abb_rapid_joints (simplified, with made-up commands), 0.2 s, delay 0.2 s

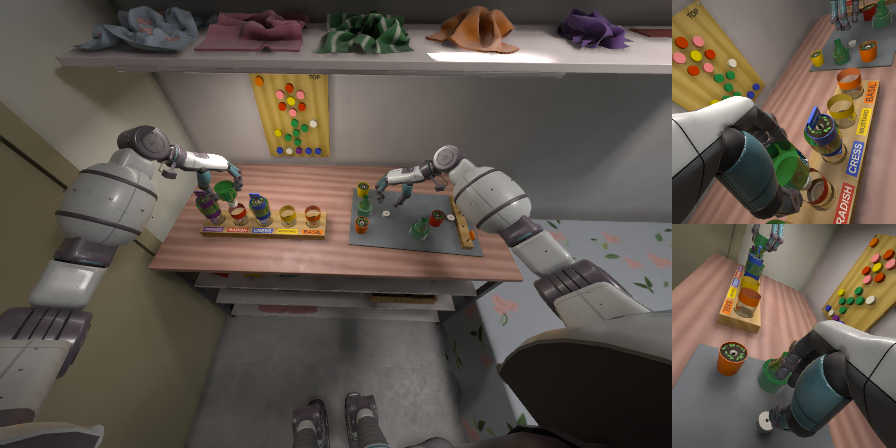R joints 38 44 -26 86 85 -67 -47, 685 -303 109, 0 16 -99, 53 84 14, 37, tips 21 29 153, 33 86 154, 9 86 154. L joints 47 39 -25 89 69 -78 -33, 735 284 197, -1 0 -100, -60 80 0, 57, tips 22 -19 153, 34 -96 154, 10 -96 154. Torso joints 553. Base. Head -8 53. Camera 123 -11 745, 60 -9 -80, -15 -99 0
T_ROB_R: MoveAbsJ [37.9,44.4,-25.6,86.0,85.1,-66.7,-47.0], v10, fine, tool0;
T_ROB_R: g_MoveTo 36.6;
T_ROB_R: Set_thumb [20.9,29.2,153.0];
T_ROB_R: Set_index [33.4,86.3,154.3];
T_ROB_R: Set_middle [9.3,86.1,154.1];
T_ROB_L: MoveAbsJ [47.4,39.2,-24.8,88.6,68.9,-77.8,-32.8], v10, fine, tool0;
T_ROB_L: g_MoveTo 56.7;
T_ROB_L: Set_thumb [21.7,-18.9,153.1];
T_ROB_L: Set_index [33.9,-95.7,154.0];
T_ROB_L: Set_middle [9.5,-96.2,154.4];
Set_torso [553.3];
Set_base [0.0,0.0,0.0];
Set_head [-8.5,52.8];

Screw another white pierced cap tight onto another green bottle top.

T_ROB_R: MoveAbsJ [41.8,43.1,-31.2,82.8,79.6,-70.4,-54.1], v150, fine, tool0;
T_ROB_R: g_MoveTo 36.9;
T_ROB_R: Set_thumb [21.0,29.0,153.1];
T_ROB_R: Set_middle [9.3,86.3,154.2];
T_ROB_L: MoveAbsJ [46.8,39.2,-24.9,88.6,68.6,-77.0,-33.3], v20, fine, tool0;
T_ROB_L: g_MoveTo 41.7;
T_ROB_L: Set_thumb [23.7,-38.9,150.0];
T_ROB_L: Set_index [32.5,-85.5,152.4];
T_ROB_L: Set_middle [8.8,-87.6,153.0];
Set_base [0.1,0.0,0.0];
